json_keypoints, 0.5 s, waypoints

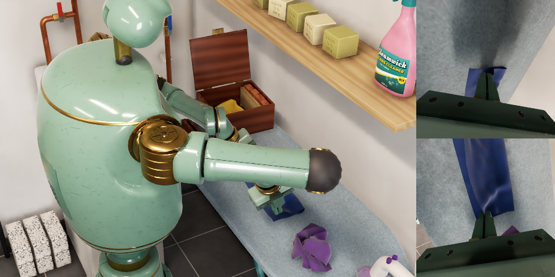R 397 -130 909, 34 15 -93, 94 -5 33, 2. L 415 59 910, 49 -17 -86, 87 -4 50, 2. Base. Camera -268 -1173 2016, 33 75 -58, 91 -41 -1
{"right": {"points": [356.5, -148.6, 1020.5, 386.5, -129.5, 905.3, 407.0, -130.5, 912.5]}, "left": {"points": [356.8, 79.4, 1012.9, 424.5, 58.7, 915.3, 405.7, 59.5, 904.5]}, "base": [0.0, 0.0, 0.000]}

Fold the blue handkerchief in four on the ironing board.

{"right": {"points": [353.6, -148.2, 1018.6, 379.7, -129.3, 902.0, 409.6, -130.9, 912.7]}, "left": {"points": [351.6, 80.3, 1010.2, 426.2, 58.7, 916.9, 394.4, 60.2, 898.4]}}
